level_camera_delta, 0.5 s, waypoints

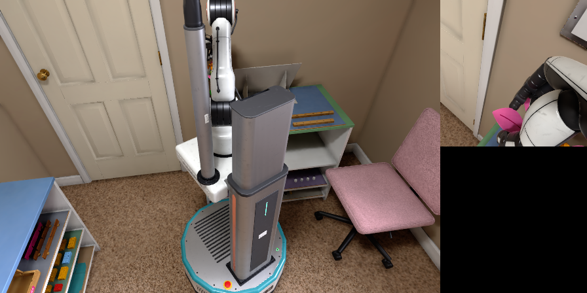R -146 714 1496, -27 95 -14, -41 1 91, 23, tips 21 34 177, 22 95 178, 9 62 98, -14 58 88, -30 57 79. Base. Camera 1766, -2 67 74, 100 4 0

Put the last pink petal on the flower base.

R501502498500500500485t500506499i501496500m500500497r500501496l500500497 B500500500
